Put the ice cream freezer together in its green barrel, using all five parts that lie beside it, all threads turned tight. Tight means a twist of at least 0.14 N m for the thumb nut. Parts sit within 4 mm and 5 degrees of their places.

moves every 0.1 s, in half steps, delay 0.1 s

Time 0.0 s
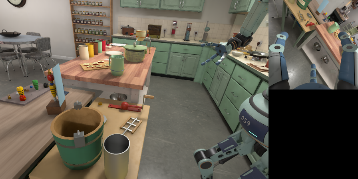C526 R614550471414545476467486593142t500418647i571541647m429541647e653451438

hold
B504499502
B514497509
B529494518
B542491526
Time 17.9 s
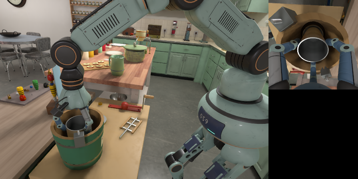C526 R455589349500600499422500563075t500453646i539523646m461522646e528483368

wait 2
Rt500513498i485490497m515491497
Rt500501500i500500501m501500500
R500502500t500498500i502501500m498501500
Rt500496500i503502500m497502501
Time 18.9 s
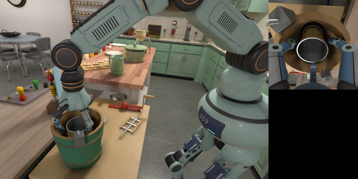C526 R455590349500600499422500563091t500446646i546527647m454526647e528484368

R500460500
R500454500
R502460500
R500470500
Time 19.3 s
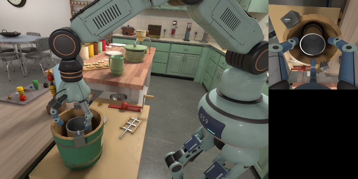C526 R455581349499600499422500563091t500447646i546527647m454526647e530480369

R500484500
hold
hold
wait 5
R508492506t500512497i490494497m510495497
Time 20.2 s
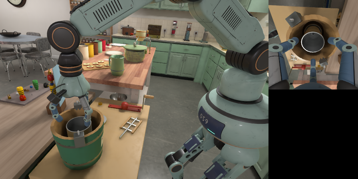C526 R455578349500600499422500563091t500447646i546527647m454526647e531478369

R519480513t500513497
R535466522500498500500t500512495i489494494m511494494
R549460528500496500500t500511492i487492488m513493488
R564454539500494500500t500513490i489493490m511494490
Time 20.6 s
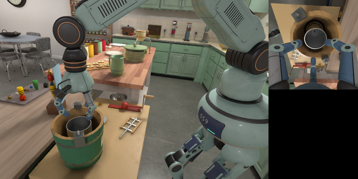C526 R459574352499600499422500562067t500459643i536521643m464521643e535472370

R578456546500492498500i491495493m509495493
R586470550500492498500i492495498m508495498
R586494550500492498500t500502499i495497499m505497499
R574526546502490498500t500503499i495497500m505497500
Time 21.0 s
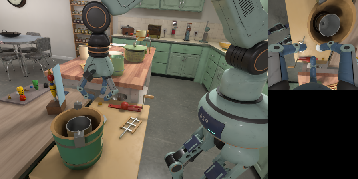C526 R475566362499600499419500558038t500472633i523513633m477514633e548457376

R562554539502490498500t500506500
R549582528500490498500t500504499i499499499m501499499
R535598522500490500500t500507497i493496495m507496495
R523604515500492500500t500501499i497499499m503498499
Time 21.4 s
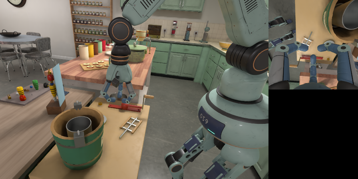C526 R489577370500600499415500552028t500477633i518510632m481511633e551454378

R514602509500494500500t500504498i492496496m508495496
R508590504500496500500t500499502i503502503m497502503
R504576500500496500500
R500554500m495503503
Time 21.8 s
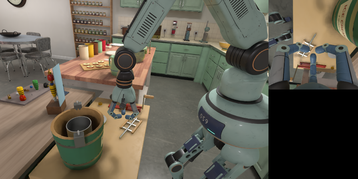C526 R493598373500600500412500548017t500481631i513508630m487507630e540464378

R500536500
R500518500
hold
hold
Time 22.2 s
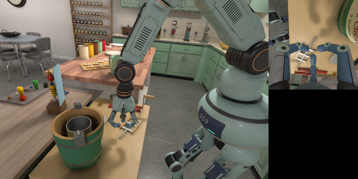C526 R493607373500600500412500547025t500479633i517510633m482510633e536469377

R500500500
hold
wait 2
R496512498
R492528498
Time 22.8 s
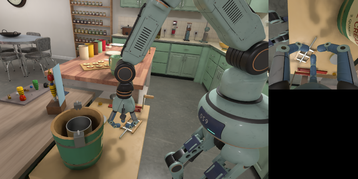C526 R492607372500600500412500547025t500479633i518510633m482510633e536469377

R488548497
R490560498
R494556498
R498546500
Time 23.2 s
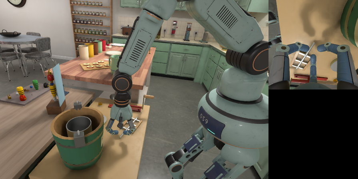C526 R490618372500600500412500547025t500479633i518510633m482510633e530477377

R500532500
R500522500
R500510500
hold
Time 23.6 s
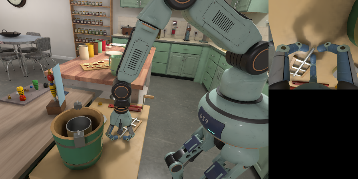C526 R490624372500600500412500547025t500479633i517510632m482510632e527483376

Ri501500500
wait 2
R500502502
R500502504
R500502504500502500500i501501501m499501501
hold
R502502502m498501501
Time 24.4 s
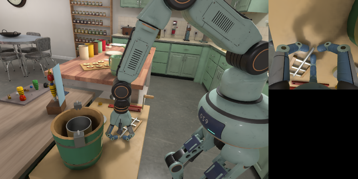C526 R490624372500600500412500547025t500479632i518510632m483510632e527483376

Rt500499501
Rt500505500i496498500m503498500
R502504504m504498500
R504506506i496498500m504497500
R506504508t500503500i496498500m504498500
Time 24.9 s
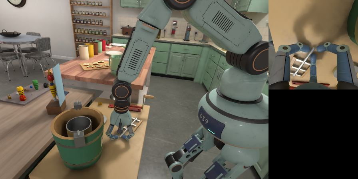C526 R490624373500600500412500548019t500483632i516509632m485509632e527483377

R506504506t500503501i496498501m503498501
R504504504t500498501i500501501m503498501
Rm503497501
Rm504497500
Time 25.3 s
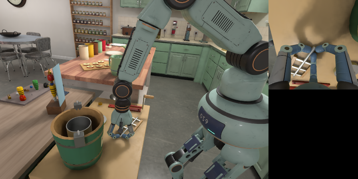C526 R491624374499600500412500548013t500485632i513507632m489508632e527483377

Rm504497500
Rm504497500
Rm504497500
Rm504497500
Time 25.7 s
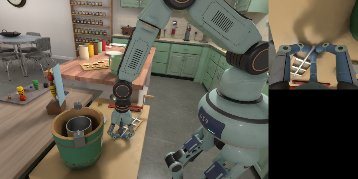C526 R491624374500600500412500548012t500483632i514508632m493505632e527483377

Rt500501500i499500500m500499500
Rt500504498i495497497m503497497
Rt500507497i492495495m507495494
Rt500508495i491494493m509493492
Rt500507496i494496495
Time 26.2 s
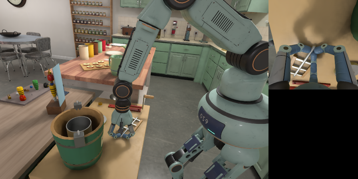C526 R491624374500600500412500548005t500485631i509506630m495505631e527483377

Rt500507497i494496496m508493494
Rm508493494
Rt500507497
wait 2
R500486502t500506498i496497497m506494495
R500466502t500505498i497498498m505495496
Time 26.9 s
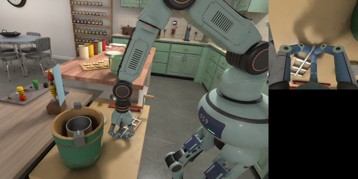C526 R491624374500600500412500548005t500485631i508505630m496505631e527483377

R502444506496500502500t500504498i498498498m504495496
R507432512492500504500i499499499m504496497
R511422523488500507500t500503498m503496497
R514422531484500509500i500499500
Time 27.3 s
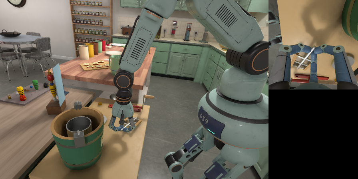C526 R492614375498600497412500548005t500485632i509506630m495505632e532474380

R518430535478500509500t500503499
R520442537475498511500m502496497
R518454535473498513500t500503499
R520460539467500516500
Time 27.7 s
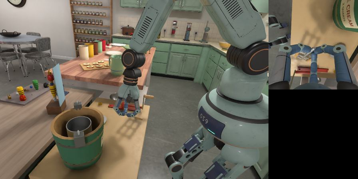C526 R495599382491598482412500548006t500485632i509506630m496505632e542461388

R524462547461500520500
R525462555455498524500t500503498
R529466562451498526500i500499500
R529474562453500526500
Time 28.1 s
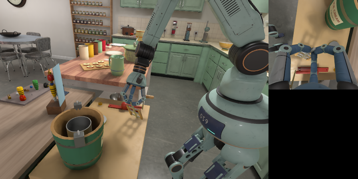C526 R500590391478586455412502547006t500485632i509506630m496506632e547458402

R529480558457500524500
R527486551463500520500
R524484543469500516500
R518472535473498513500
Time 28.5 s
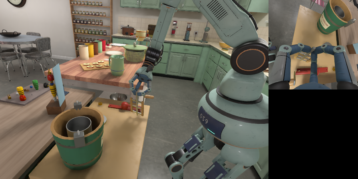C526 R505584403464563431412501547006t500485632i509506631m495505632e548464422

R511444519482500507500
R500418502492502504500
R483404479498502502500
R466400462500504502500
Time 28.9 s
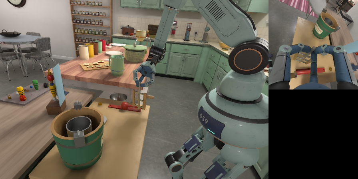C526 R507573408460550423412502547006t500485632i509506631m495505632e552462425

R453408448500506502500
R443416437498506504500
R437428431498508504500
R434436427498508504500
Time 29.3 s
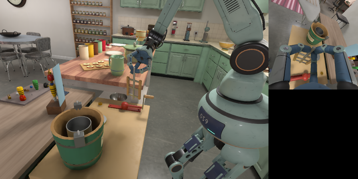C526 R498553397456549425414501551006t500485632i509506631m495505632e560450410

R430442422498510504500
R428450420498510504500
R426456418500510506500
R424462418500510506500
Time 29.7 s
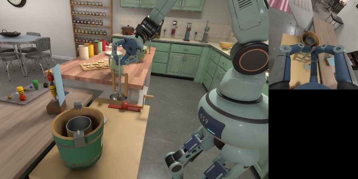C526 R483540380450548427417499556006t500485632i509506631m495505632e564445398

R422470416500508504500
R420476414500508504500
R424488416
R430500422500506502500
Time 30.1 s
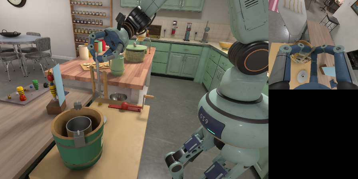C526 R466533362445546431421497561006t500485632i509506631m495505632e563445391

R445518441
R466536464500504502500
R483556485
R494570498
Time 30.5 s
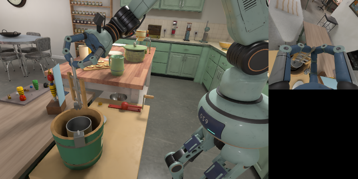C526 R455536349442546432423496563006t500485632i509506631m495505632e556450386

R500566500t500502499i499498498m501496498
R500548500
R500524500
hold
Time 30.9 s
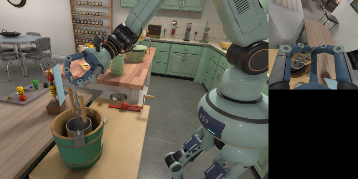C526 R454548348442545432423496564006t500484632i509506630m495505632e548455386

R502502500
hold
R500500500
hold
